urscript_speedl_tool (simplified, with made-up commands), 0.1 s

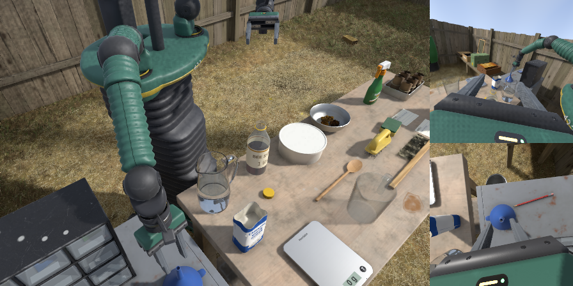R -115 702 324, 15 98 -16, -71 0 -71, 46. L 160 425 997, -15 20 -97, -98 6 17, 86. Base. Camera 851, -1 68 73, 100 2 0

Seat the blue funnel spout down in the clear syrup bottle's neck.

right: speedl(in_tool([-0.007, 0.000, 0.121, -0.04, 0.08, 0.07]), a=5)
right: rq_move(149)
left: speedl(in_tool([0.000, -0.003, 0.000, 0.00, 0.00, 0.00]), a=5)
left: rq_move(62)
set_base([0.000, 0.000, 0.00])
